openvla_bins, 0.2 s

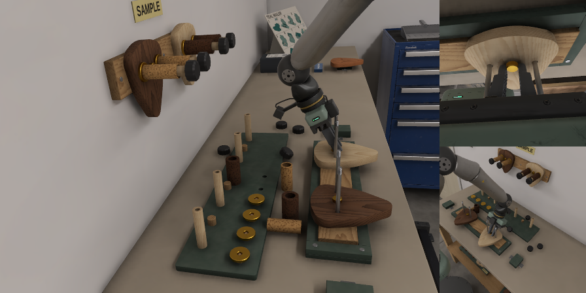R 296 -2 935, 54 81 24, 25 -43 87, 18. Base. Camera 482, -9 -90 -42

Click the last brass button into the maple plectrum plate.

128 128 128 128 128 128 0 128 128 128
